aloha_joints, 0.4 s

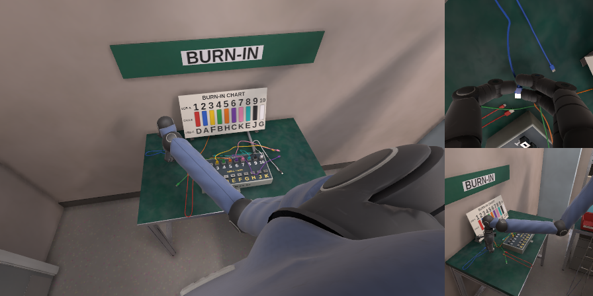R joints 20 5 -11 85 19 -101 58, 825 -236 60, 7 -7 -100, 38 -92 9, 2, tips 0 -15 159, 15 3 159, -15 14 161. Torso joints 942. Base. Head -35 50. Camera 121 -48 953, 52 -37 -77, -57 -82 0
[0.352, 0.085, -0.189, 1.486, 0.330, -1.767, 1.015, 0.01, 0.000, -0.015, 0.159, 0.015, 0.003, 0.159, -0.015, 0.014, 0.161, 0.942, 0.000, 0.000, 0.000, -0.610, 0.874]

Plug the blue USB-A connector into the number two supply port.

[0.225, 0.224, -0.270, 1.782, 0.485, -1.568, 1.219, 0.00, 0.000, -0.007, 0.154, 0.015, -0.001, 0.156, -0.015, 0.006, 0.156, 0.942, 0.000, 0.000, 0.000, -0.607, 0.873]
